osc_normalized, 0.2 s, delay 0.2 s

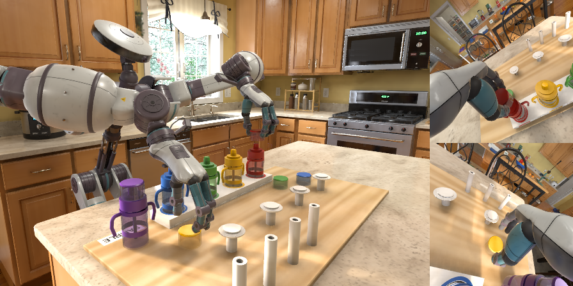R 777 -264 83, 0 0 -100, 99 -16 0, 71, tips 21 12 153, 34 103 155, 9 104 154. L 662 175 202, 1 -1 -100, -100 1 -1, 42, tips 22 -25 153, 34 -87 154, 9 -88 154. Base. Camera 1218 -667 373, -65 73 -21, 74 67 0

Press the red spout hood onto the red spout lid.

[0.000, 0.000, 0.000, 0.000, 0.000, 0.000, -0.19, 0.000, 0.000, 0.000, 0.000, 0.000, 0.000, 0.000, 0.000, 0.000, -0.002, 0.004, 0.003, 0.000, 0.000, 0.000, 0.54, 0.000, 0.000, 0.000, 0.000, 0.000, 0.000, 0.000, 0.000, 0.000, 0.000, 0.000, 0.000]
